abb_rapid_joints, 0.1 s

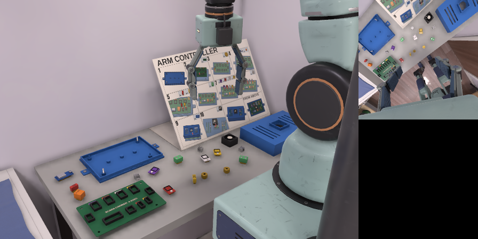R joints -3 11 -20 121 5 48 3, 399 -109 263, 0 -1 -100, -40 -92 1, 105. Torso joints 408. Base. Camera -210 448 598, 72 -52 -45, -59 -81 -1
MoveAbsJ [-2.5,11.4,-20.5,120.9,4.8,48.5,2.7], vmax, fine, tool0;
g_MoveTo 105.0;
Set_torso [407.8];
Set_base [0.0,0.0,0.0];

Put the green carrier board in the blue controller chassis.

MoveAbsJ [-8.3,14.6,-19.4,123.8,7.3,42.1,20.1], vmax, fine, tool0;
Set_base [-0.3,0.1,0.0];
